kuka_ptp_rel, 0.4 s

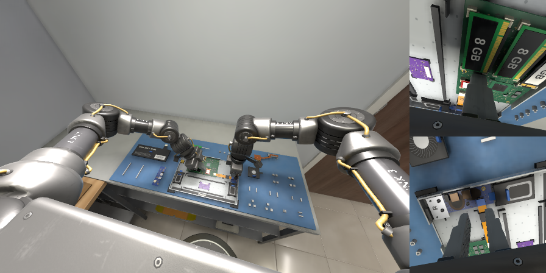R joints 85 4 -109 92 -71 -6 87, 472 -41 80, 0 0 -100, -100 -2 0, 22. L joints 74 34 -108 99 -38 -3 60, 478 113 39, 1 -50 -86, 100 2 0, 0. Torso joints 801. Base. Head 14 48. Camera 127 19 695, 65 16 -74, 24 -97 0

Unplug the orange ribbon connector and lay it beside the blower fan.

R: PTP_REL {A1 -2.78, A2 -2.80, A3 -1.05, A4 -3.87, A5 1.25, A6 -1.51, A7 -0.86}
